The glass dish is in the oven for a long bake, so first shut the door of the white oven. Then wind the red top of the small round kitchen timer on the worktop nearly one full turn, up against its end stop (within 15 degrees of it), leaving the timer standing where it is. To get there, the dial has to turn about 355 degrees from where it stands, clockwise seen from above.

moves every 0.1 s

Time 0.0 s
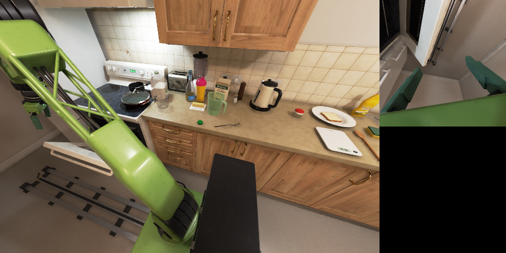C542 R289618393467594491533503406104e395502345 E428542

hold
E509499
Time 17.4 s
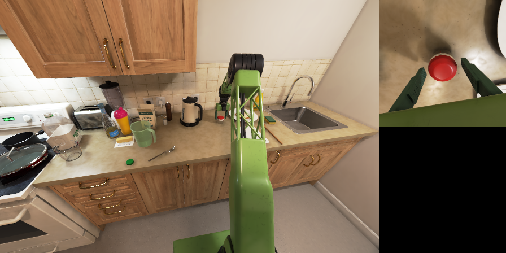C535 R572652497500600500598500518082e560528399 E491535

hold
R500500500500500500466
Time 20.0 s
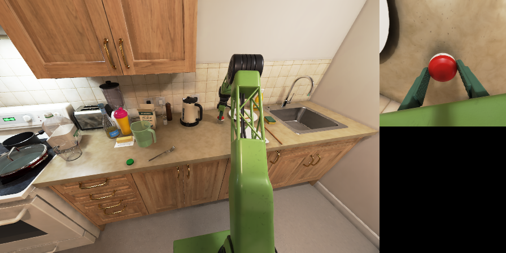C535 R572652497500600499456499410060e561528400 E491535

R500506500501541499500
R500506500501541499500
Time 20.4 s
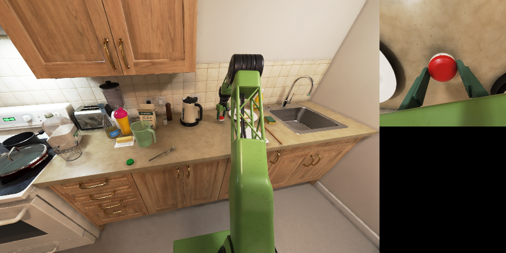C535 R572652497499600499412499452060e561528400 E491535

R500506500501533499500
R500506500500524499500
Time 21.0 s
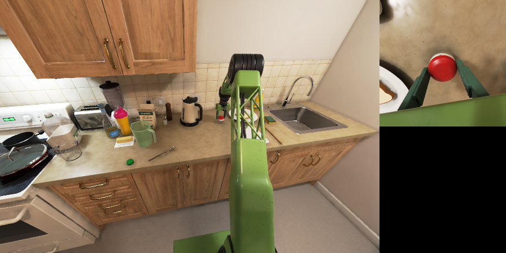C535 R572652497499600500402499478060e561528400 E491535

R500500500500500499515
hold
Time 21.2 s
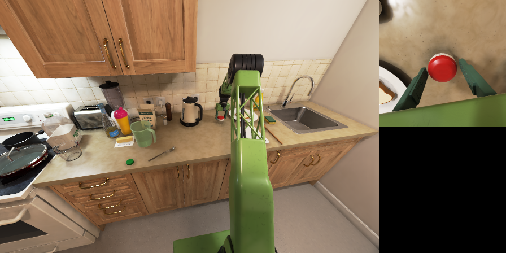C535 R572652497500600500402500478076e561528400 E491535

hold
hold
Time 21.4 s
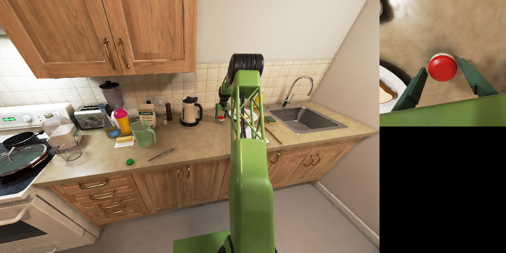C535 R572652497500600500402500478076e560528399 E491535

R500500500500498500500
R500500500500488500500
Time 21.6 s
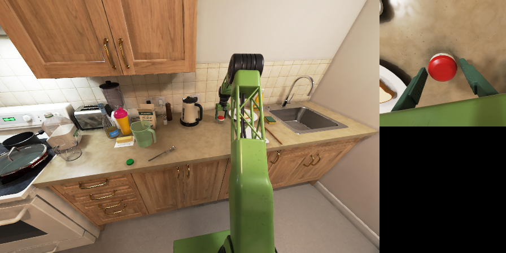C535 R572652497500600500403500475076e560528399 E491535

R500500500500476500500
R500500500500467500500
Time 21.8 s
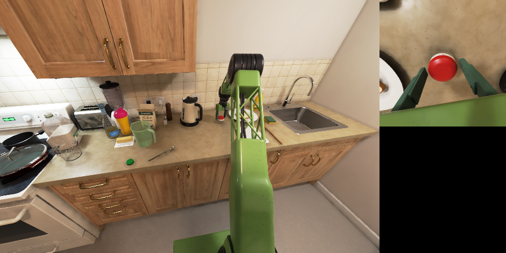C535 R572652497500600500411500455076e560528399 E491535

R500500500500462500500
R500500500500460500500
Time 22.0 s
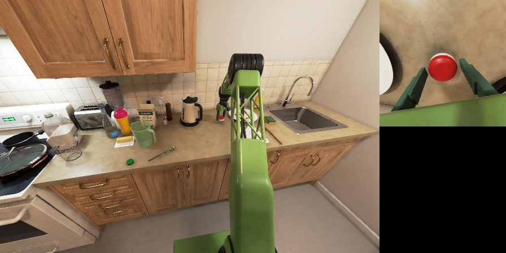C535 R572652497500600500428500431076e560528399 E491535

R500500500500459500500
R500500500500459500500
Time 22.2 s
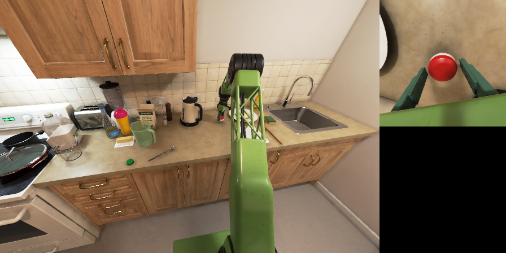C535 R572652497500600500453500412076e560528399 E491535

R500500500500460500500
R500500500500460500500
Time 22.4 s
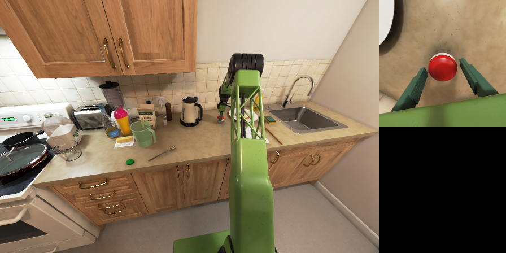C535 R572652497500600500481500402076e560527399 E491535

R500500500500459500500
R500501500499459500500
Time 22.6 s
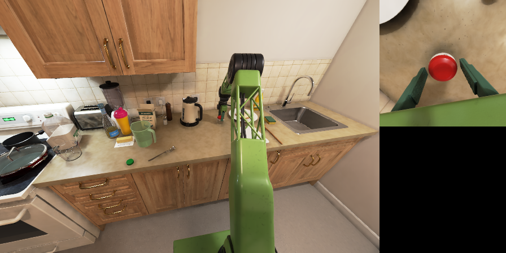C535 R572652497500600500513500401076e560527399 E491535

R500501500499460500500
R500500500500460500500
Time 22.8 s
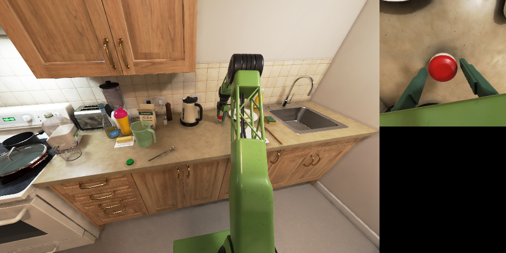C535 R572652497500600500542500409076e560528400 E491535

R500499500500460500500
R500500500500460500500
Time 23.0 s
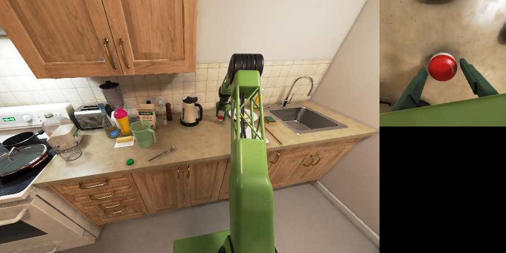C535 R572652497500600500567500426076e560528400 E491535

R500501501500459500500
R500500500500459500500
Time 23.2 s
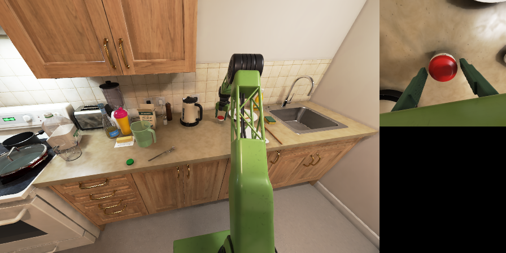C535 R572652497500600500587500450076e560528400 E491535

R500500500500460500500
R500500500500460500500
